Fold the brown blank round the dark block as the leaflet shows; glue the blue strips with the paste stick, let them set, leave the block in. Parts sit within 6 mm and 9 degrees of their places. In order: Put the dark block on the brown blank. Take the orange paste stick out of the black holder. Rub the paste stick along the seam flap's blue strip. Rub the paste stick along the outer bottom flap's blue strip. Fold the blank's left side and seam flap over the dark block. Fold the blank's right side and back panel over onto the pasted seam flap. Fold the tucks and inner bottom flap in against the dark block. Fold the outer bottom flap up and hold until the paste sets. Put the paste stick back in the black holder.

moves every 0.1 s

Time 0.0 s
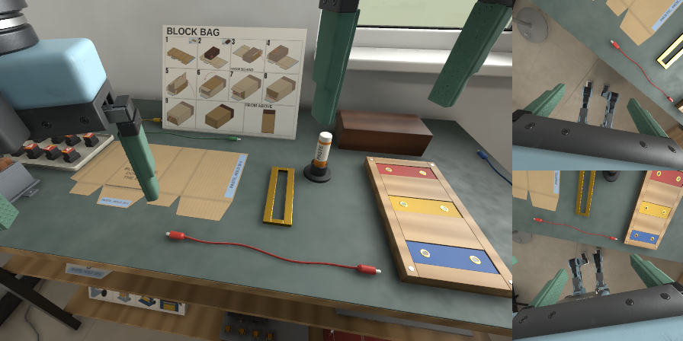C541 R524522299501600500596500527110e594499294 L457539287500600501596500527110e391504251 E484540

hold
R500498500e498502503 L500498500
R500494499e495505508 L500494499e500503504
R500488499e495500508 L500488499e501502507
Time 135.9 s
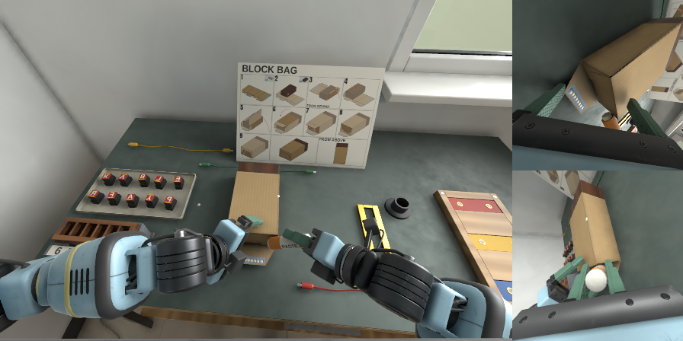C549 R515619308438552559561579494027e614604236 L491628311540577549549436560110e393595271 E500549

L503492505
L505490507
L506490508
L507490510
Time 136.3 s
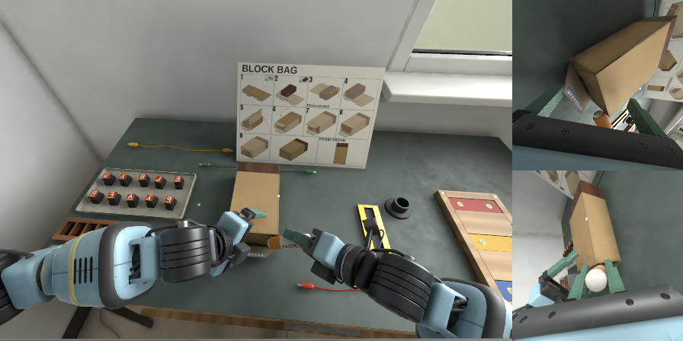C549 R515619308439552559561579494027e614604236 L493624313541577550549436560110e395593275 E500549

L507491511
L507493512
L506496511
L504499509
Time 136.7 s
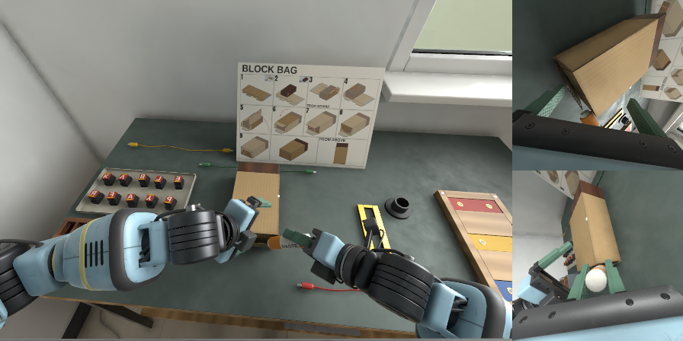C549 R515619308439552559561579494027e614604236 L496621318541577549548436560110e398592278 E500549

L502500507
L501500504
hold
hold
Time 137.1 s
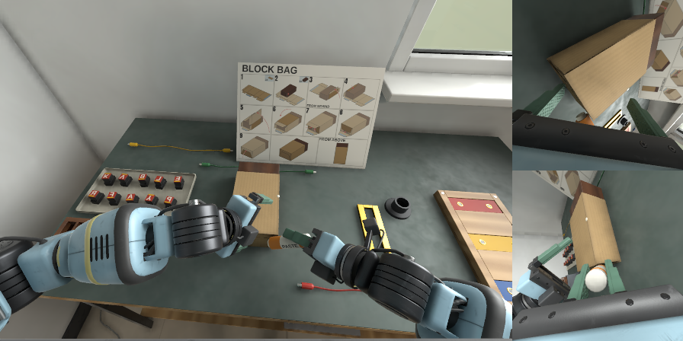C549 R515619308439552560561579494027e614604236 L496621320541577549548436560110e399592279 E500549

R507496495
R515492490
R522490490500500499500
R525491495500500497500
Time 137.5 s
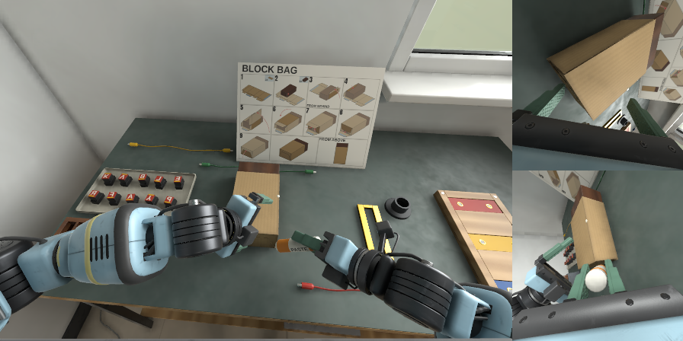C549 R520616305439552560561579494027e620599233 L496621320541577549548436560110e399592279 E500549

R530492506499501495500
R534494517499501494500e524466508
R539494523499501491500
R545494525499502489500
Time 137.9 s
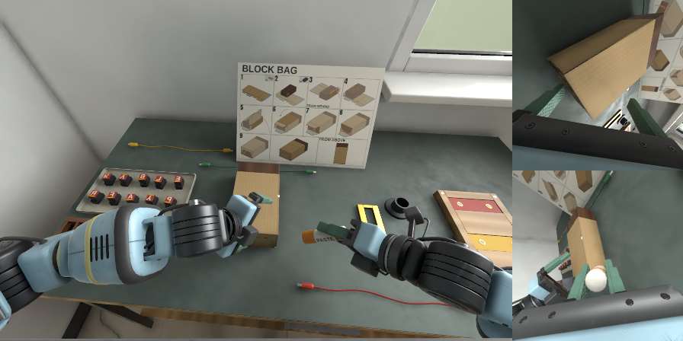C549 R535613310445559560569572492027e630585236 L496621320541577549548436560110e399592279 E500549

R547494524499502487500
R548494522498502484500
R548493520498502483500
R545494518498502483500
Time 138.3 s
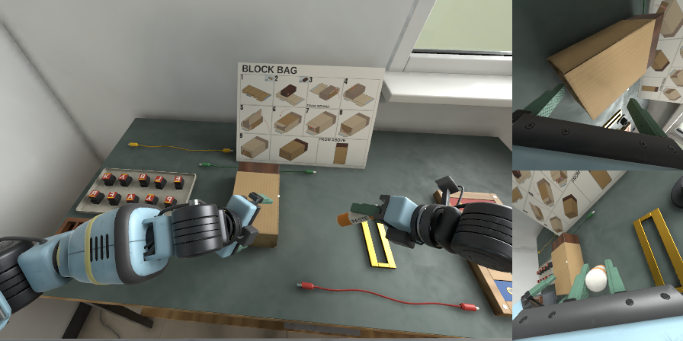C549 R555611320461570559582555489027e636571238 L496621320541577549548436560110e399592279 E500549

R543494517499503482500
R542494515499503482500
R541494514498502483500
R541494514498502482500
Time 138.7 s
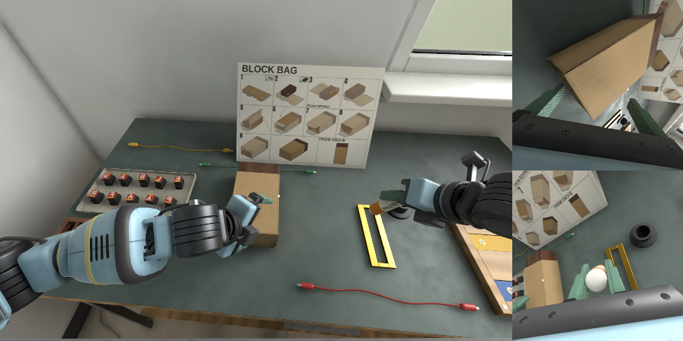C549 R574608327482579559593532485027e638565240 L496621320541577549548436560110e399592279 E500549

R541494514498503482500
R540495514498503483500
R536500516499502485500
R530507517499501487500e497503509
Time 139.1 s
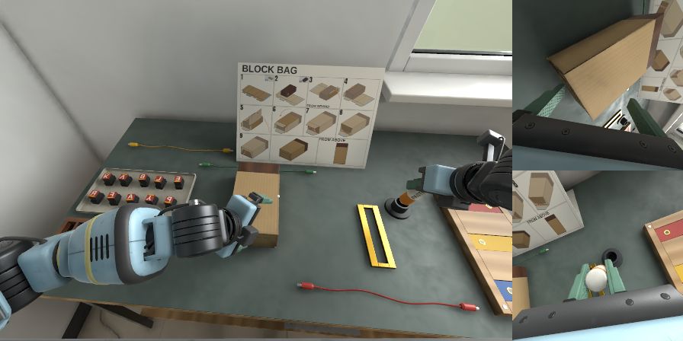C549 R591607333505582557598508481027e637565243 L496621320541577549548436560110e399592279 E500549

R519514516499501492500
R510518514
R504517511
R502513508
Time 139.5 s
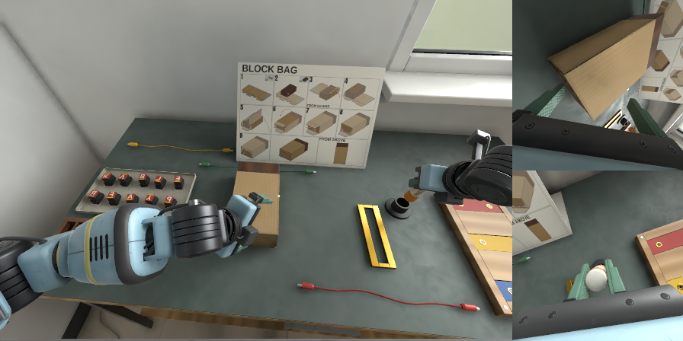C549 R596613339511582556598500480027e635568246 L496621320541577549548436560110e399592279 E500549

hold
R499502501
hold
R500500500
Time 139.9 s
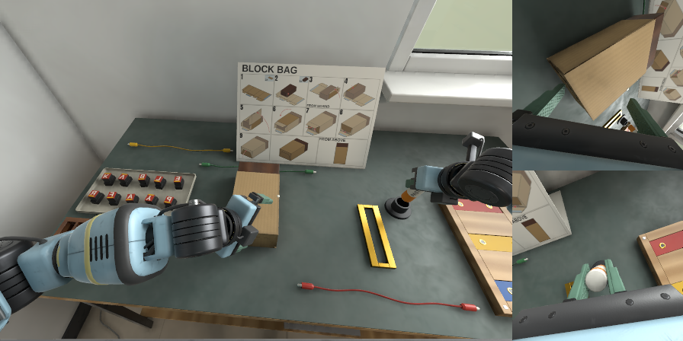C549 R596615340511582556598500480027e635569246 L496621320541577549548436560110e399592279 E500549

R500501500501500499500
R500506499503500499500
R499511499505500499500
R500511499
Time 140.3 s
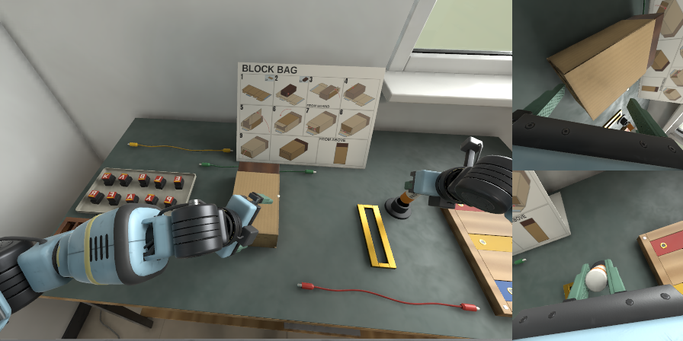C549 R596617340512580559598500480027e635570245 L496621320541577549548436560110e399592279 E500549

R500510500
R500508500
R499506499
hold
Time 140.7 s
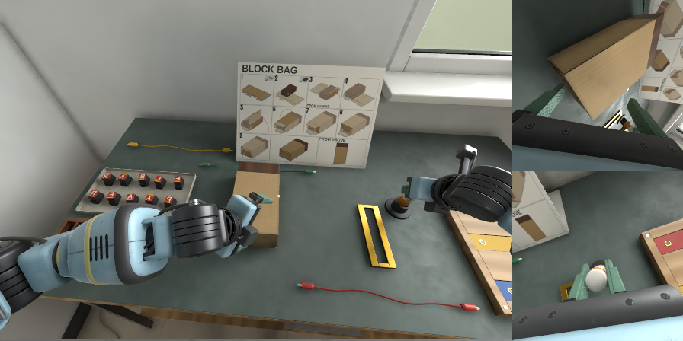C549 R596621339512579560598500480027e635571244 L496621320541577549548436560110e399592279 E500549

R500501498
R500502499498500500500
R501504502495500501500
R501506504491500502500
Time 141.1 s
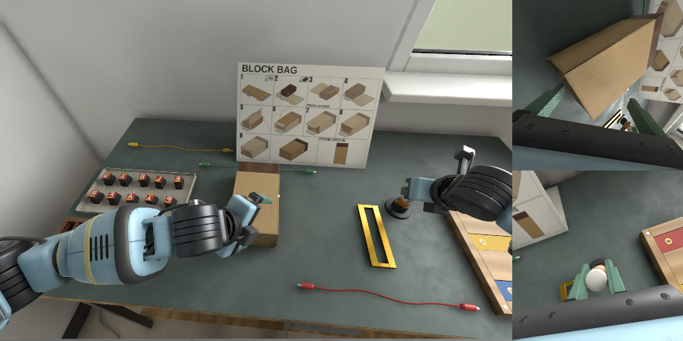C549 R596622339512581557598500480027e634572245 L496621320541577549548436560110e399592279 E500549

R501505505489500502500
R500505506489500502500
R501504506489500502500
R501502503493500502500
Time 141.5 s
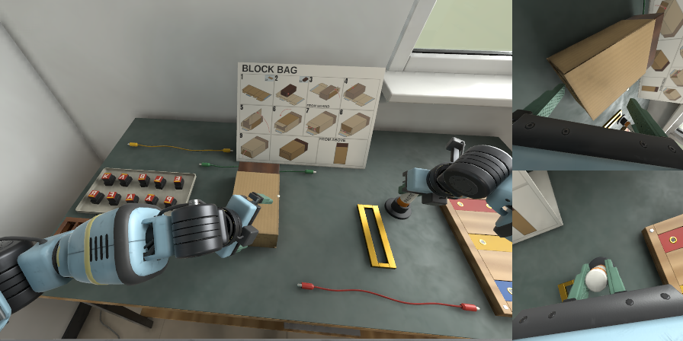C549 R597624342509590543598500480027e631574251 L496621320541577549548436560110e399592279 E500549

hold
R500500500
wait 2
R500500500
R500500500500500500540
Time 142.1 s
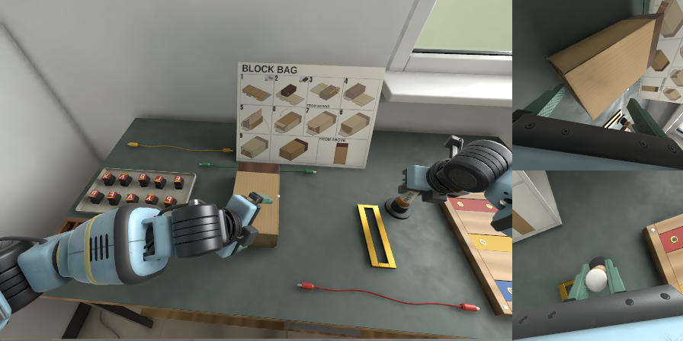C549 R597624342508591541598500480027e630574252 L496621320541577549548436560110e399592279 E500549

R500500500500500500540
R500500500500500500538
hold
hold
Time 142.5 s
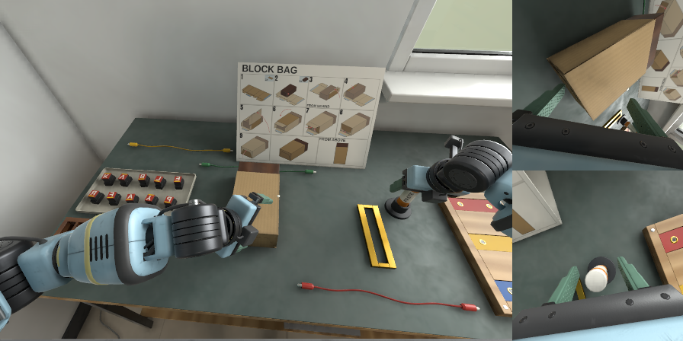C549 R597624342508591541598500480070e630574252 L496621320541577549548436560110e399592279 E500549

hold
R500496498
R499488494
R498479490
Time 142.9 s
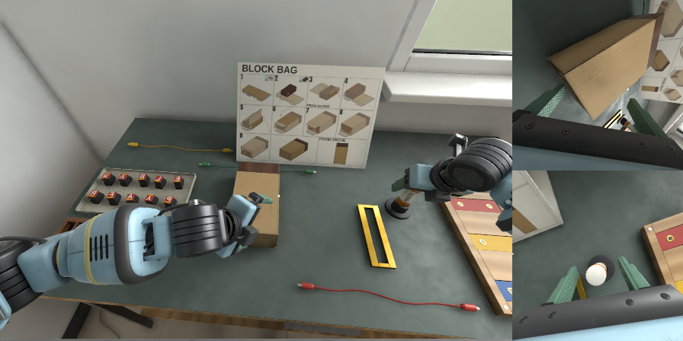C549 R597621340508591542598500480070e631573251 L496621320541577549548436560110e399592279 E500549

R497472487
R497471487
R498474488
R499481491
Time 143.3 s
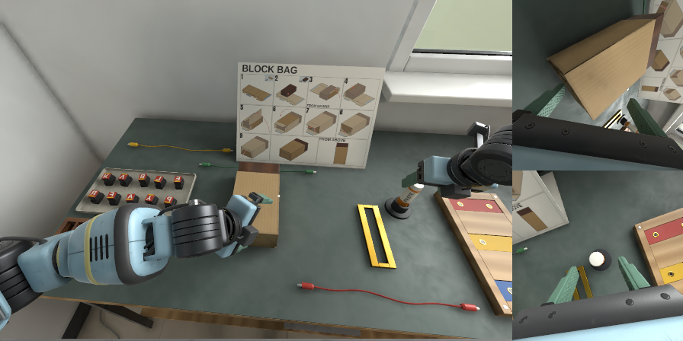C549 R596609335508591542598500480070e634568249 L496621320541577549548436560110e399592279 E500549

R499486494
R499492496
hold
hold
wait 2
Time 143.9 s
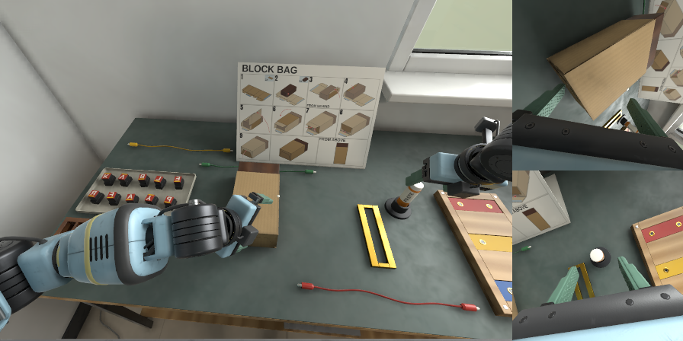C549 R595606333508591541598500480070e635566248 L496621320541577549548436560110e399592279 E500549

hold
R500500501
hold
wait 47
L495498494e494496498
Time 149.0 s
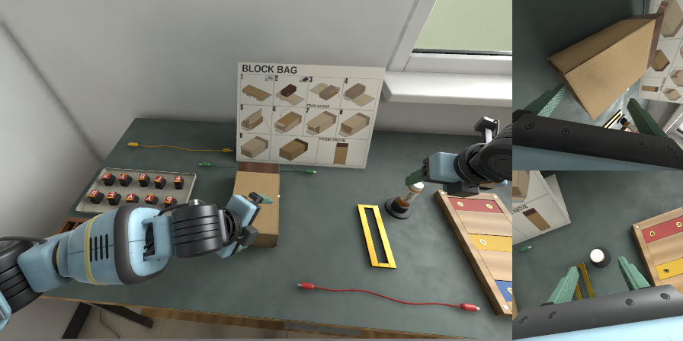C549 R595606334508591541598500480070e635566249 L496621320541577549548436560110e399592279 E500549

L490495488
R499500500 L486487485
L484480486
R500500500 L480470493
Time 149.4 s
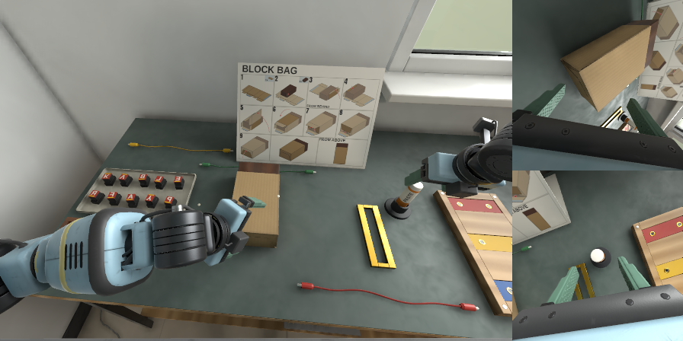C549 R595606334508591541598500480070e635566249 L491616314541577550548436559110e394590277 E500549

L476465498e479477503
L477465503e479474503
L480469506e482477502
L484475507
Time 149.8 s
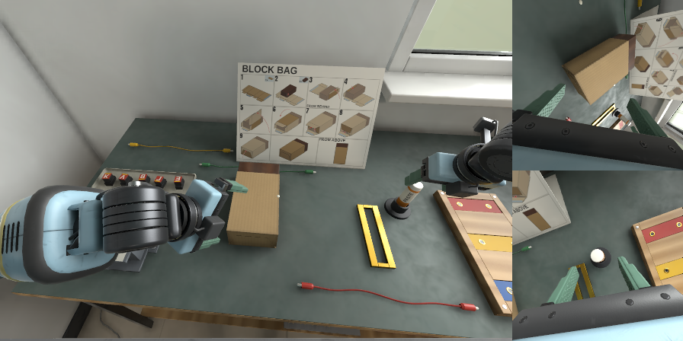C549 R595606334508591542598500480070e635566249 L481601315541576550548436559110e385580278 E500549

L488483505
L494490503
L498496501
hold
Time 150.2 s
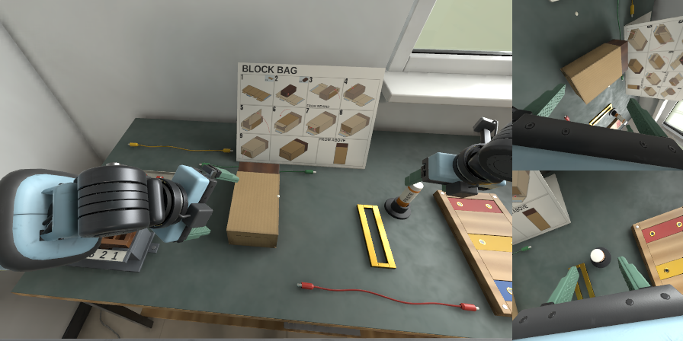C549 R595606334508591541598500480070e635566249 L478596316541577549548436559110e383577278 E500549

hold
hold
hold
hold
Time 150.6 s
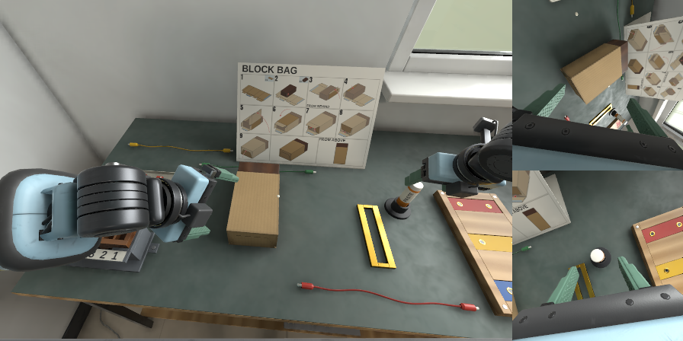C549 R595606334508591541598500480070e635566249 L478596316541577550548436559110e383577278 E500549

hold
hold
hold
hold
